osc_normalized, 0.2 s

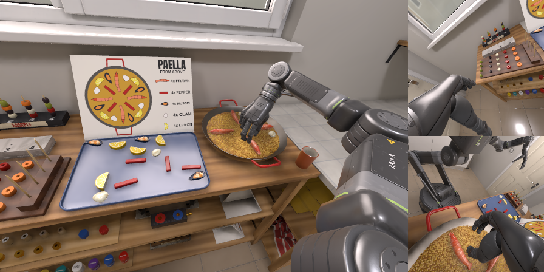R 382 -521 90, 0 -1 -100, -10 100 -1, 37, tips 15 21 125, 24 73 126, 6 73 125, -10 40 65, -21 39 59. L 443 399 241, 0 0 -100, -100 0 0, 96, tips 15 12 123, 21 -106 124, 4 -106 125, -13 -107 122, -28 -104 102. Base. Head -39 34. Camera 138 -56 482, 56 -52 -65, -62 -78 10

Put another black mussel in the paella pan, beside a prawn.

[0.013, 0.311, 0.002, -0.008, 0.004, 0.449, 0.24, 0.000, 0.000, 0.000, 0.000, 0.000, 0.000, 0.000, 0.000, 0.000, 0.000, 0.000, 0.000, 0.000, 0.000, 0.000, 0.002, 0.002, -0.002, 0.000, 0.000, 0.000, -1.00, 0.000, 0.000, 0.000, 0.000, 0.000, 0.000, 0.000, 0.000, 0.000, 0.000, 0.000, 0.000, 0.000, 0.000, 0.000, 0.000, 0.000, 0.000, 0.000, 0.000]
